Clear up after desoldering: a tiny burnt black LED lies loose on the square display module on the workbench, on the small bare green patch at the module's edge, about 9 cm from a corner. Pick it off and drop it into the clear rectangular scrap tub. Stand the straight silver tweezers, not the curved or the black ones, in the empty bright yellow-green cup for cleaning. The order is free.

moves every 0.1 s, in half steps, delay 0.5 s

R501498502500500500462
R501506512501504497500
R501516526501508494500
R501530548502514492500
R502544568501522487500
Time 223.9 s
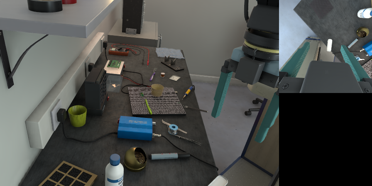C530 R551567343500600500434500575080e603478413

R501554581502526484500
R502558585502528484500
R503558587503528483500
R502558585503528483500
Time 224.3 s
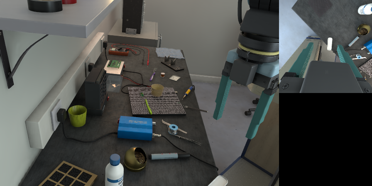C530 R552569347503600501438501578057e603478413

R501558584503526483500
R502556585503526483500
R502556585502528484500
R502556585503528486500
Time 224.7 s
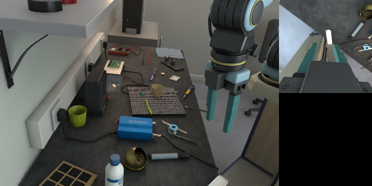C530 R552581364514599500455506589042e601476419

R501558584504526485500
R502558583503526483500
R501556584502526484500
R501554584502528484500
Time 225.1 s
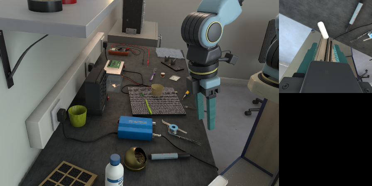C530 R552594383527596498475509596042e595477424

R502556583503528483500
R500560582504526485500
R500562579503526486500
R501564577502526484500
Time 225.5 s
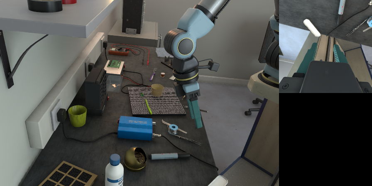C530 R553607401537593494496508600042e586481428

R500562568502526484500
R499558556504522488500
R499546542503516491500
R501532526501510494500
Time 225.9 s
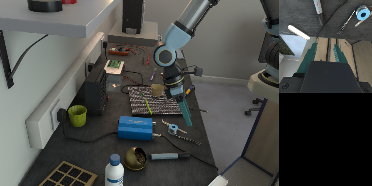C530 R553620419546588487518506598042e575488434

R503516515501506497500
R502504506
hold
hold
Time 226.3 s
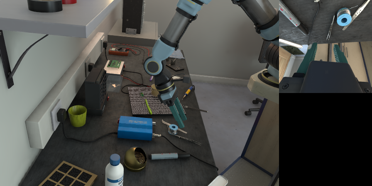C530 R553634433552583479535501593042e562499442

R500498500
hold
hold
hold
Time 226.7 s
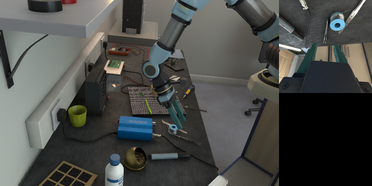C530 R553637435553582478539500592042e558503445

R502502499501500504470
R504510499504500509500
R506520498506500513500
R506528498507500517500
R504532499506500516500
R503534501505500511500
R502530499
R502520499
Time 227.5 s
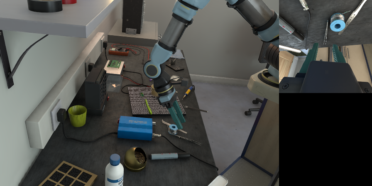C530 R553638435550584479539500592031e559503444

R500510500
hold
hold
hold
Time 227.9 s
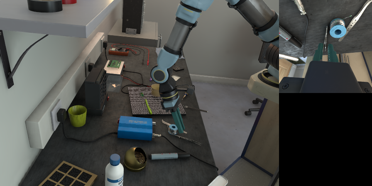C530 R554645435541589483539500592012e559503443

R501510502
R501522502
R500520500
R500510500
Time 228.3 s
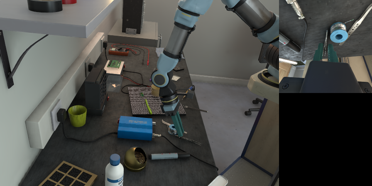C530 R554648435541590483539500592012e557506443

R501504502
hold
hold
R500498500501500502496
hold
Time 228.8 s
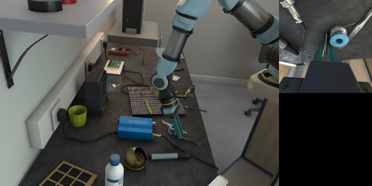C530 R554652435541590483539500592012e555508443

R502500499500500500497
hold
R500500500500500500497
hold
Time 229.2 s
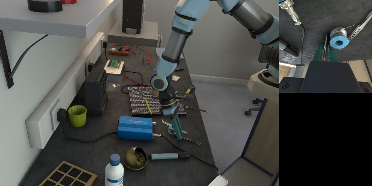C530 R554652435541590483539500592012e555509443

hold
R500480500
R494458502501500502500
R475434505506500508500
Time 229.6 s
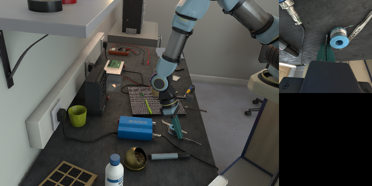C530 R554652435541590483539500592001e555509443

R453422510509502513500
R438416512511502517500
R426420516513502520500
R413434517514504522500
R401454518514504522500
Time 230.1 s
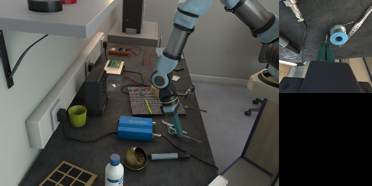C530 R553648435540590484539500592001e557505442

R394470518514504522500
R389480521514504522500
R386484521514502522500
R388484520516502523500
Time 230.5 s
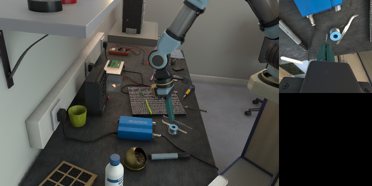C530 R540631438528595491540497591001e569493438

R387484518516504523500e478534464
R387484518516504523500e475538466
R387486518516504523500
R387486518517504525500
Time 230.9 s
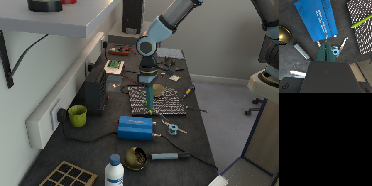C530 R517623442512599501544494590001e569493434

R386486516517504525500
R386486516517504525500
R387488518517504525500
R389488517516502523500
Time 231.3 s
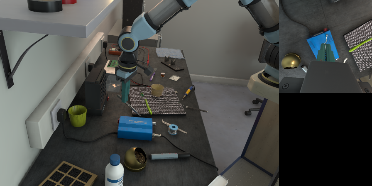C530 R492620446496599512547491588001e564500428

R397490516514502522500
R411492514513504520500
R436494512508502516500
R461496507505500511500
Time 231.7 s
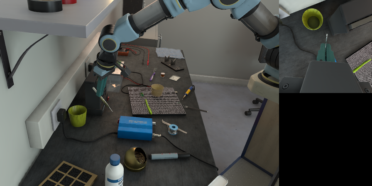C530 R467617450480595525552489585001e557512423

R482496505
R496498501501500502500
hold
hold
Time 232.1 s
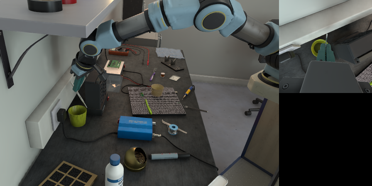C530 R444615453467587535556488582001e550527421

R510502501499502503500
R522502500499506503500
R523504502501514504500
R516508502502522506500
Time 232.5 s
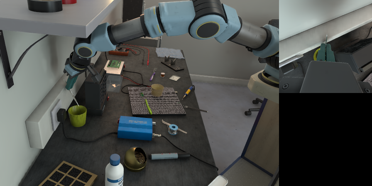C530 R439615454463585538557488582001e548531421

R510512501502526506500
R509512503500526507500
R510514501501526509500
R508520502503524508500
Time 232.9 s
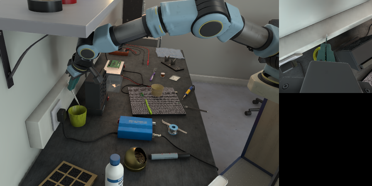C530 R442615454463584539560489580001e549530419

R504536499502516503500
R503550501501510502500
R501554502
R500548500
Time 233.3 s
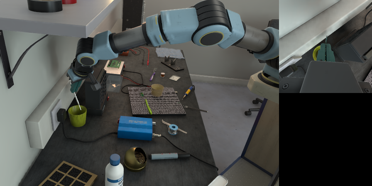C530 R444618454467582546574492567001e550534414

R498536501498500501500
R500522500
R501510502
hold
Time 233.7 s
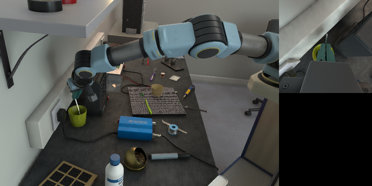C530 R445627454470580551581494558001e548543412

hold
R503498501500500500513
hold
R500498500
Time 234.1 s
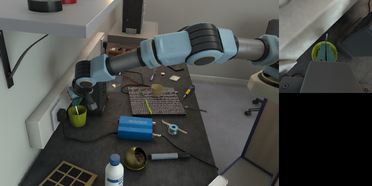C530 R445634454470581551581494558001e547548412

hold
R504490495
R512474485
R527460475497502499500
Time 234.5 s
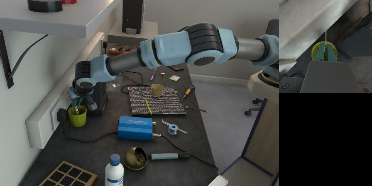C530 R445634454470581551581494558010e547549412

R548456470493504497500
R569460470486504497500
R593468476481506496500
R606478489477510494496
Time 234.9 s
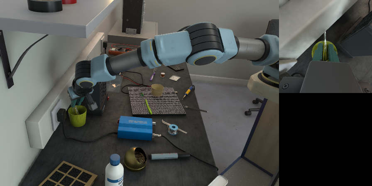C530 R445633453470581551581494558014e547548412

R608486507477510494500
R602492530477510494500
R596498549477510494500
R590504562477510494500
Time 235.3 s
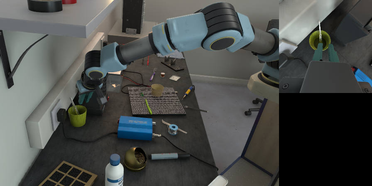C530 R457625447472585545583498556014e554534406

R588504563477510494500
R587504565477510494500
R587504565477508494500
R587504565477508494500
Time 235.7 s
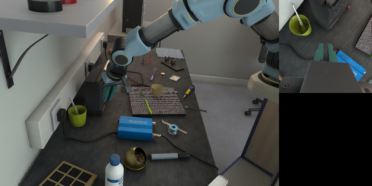C530 R479622450478592532587504550010e563512409

R587504565477510494500
R587504565477510494500
R586504563477508494500
R586504563478508496500
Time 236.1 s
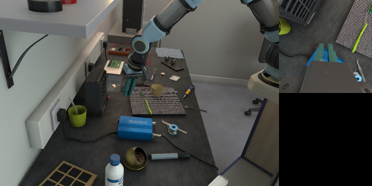C530 R499624464483597517590508542010e567497428

R587504565478510496500
R588506563477510494500e533496589
R587512562477508494500
R587522555477508494500
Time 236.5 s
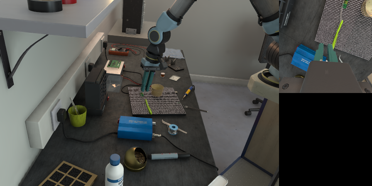C530 R518625478488599500593512534010e572489452

R587534547477510494500
R579544536477510494500
R571552523478508496500
R555546514483506497500
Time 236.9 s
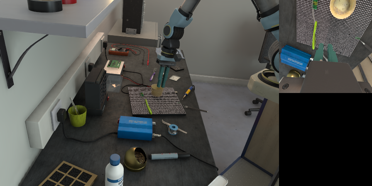C530 R536626492490598484596514526010e579486474

R536532507491504497500
R518518502496502498500
R507508500
hold
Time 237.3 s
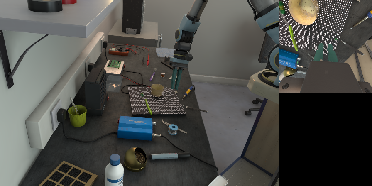C530 R554635501493594468598513517010e584490493

R500498500500500500500
hold
R502502496
R506510487
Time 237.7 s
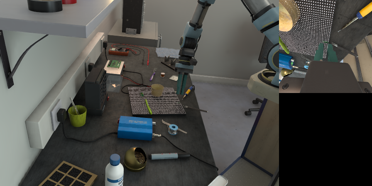C530 R561641502493592461598513513010e584497504

R509516477
R510520472
R508522476
R506520487
R501512494
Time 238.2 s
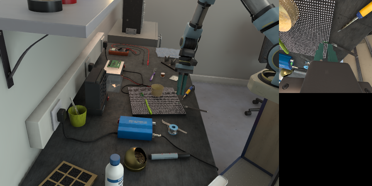C530 R561642501493592461598513513010e584497504

R501504497
hold
hold
hold
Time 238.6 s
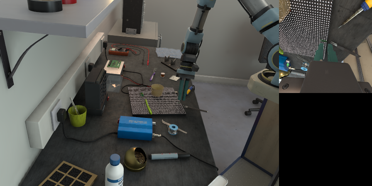C530 R563647496493592461598513513010e583500506

R500502500
R500506500
R502508499
R502508499
hold
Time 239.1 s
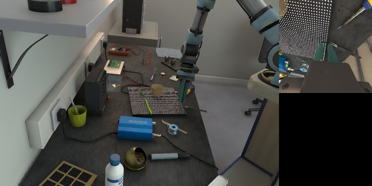C530 R563648496493592461598513513010e583501507

hold
hold
R500498500500500500497
hold
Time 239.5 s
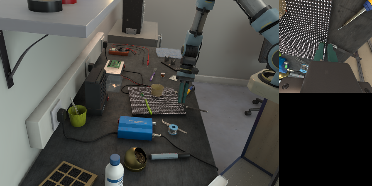C530 R563649496493592461598513513010e583502508

hold
R500498500500500500497
hold
R500500500
hold
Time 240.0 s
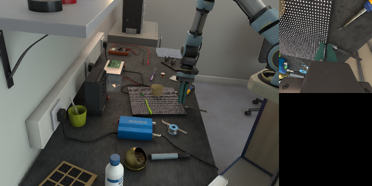C530 R563650496493592461598513513004e583503509

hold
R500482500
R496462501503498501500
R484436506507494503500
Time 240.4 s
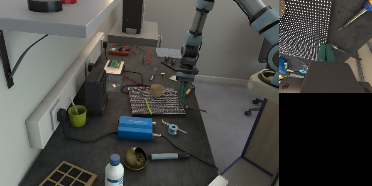C530 R563650496493592461598513513001e582503508

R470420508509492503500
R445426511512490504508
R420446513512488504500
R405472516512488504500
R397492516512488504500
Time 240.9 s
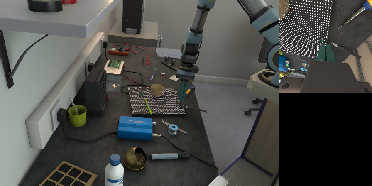C530 R562646496493592462598513514001e583499506

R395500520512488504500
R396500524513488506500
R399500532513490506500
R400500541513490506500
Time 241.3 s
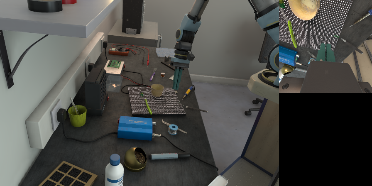C530 R551631499493595469596514522002e584489491

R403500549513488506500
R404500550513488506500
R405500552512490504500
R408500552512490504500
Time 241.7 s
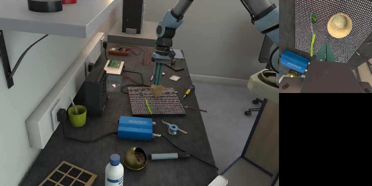C530 R528630503493597478594514533002e574495485

R406502551513490506500
R410508549512490507500
R427532539509492506500
R450554529507494503500
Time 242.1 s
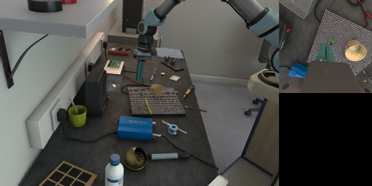C530 R506631513492599486590513542001e564505483

R472568516
R490570507
R499554503502500503500
R502534499
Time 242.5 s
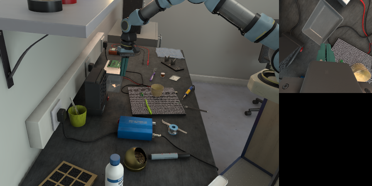C530 R486632524490599494586512550001e555519485

R502514499
R502504499
hold
hold
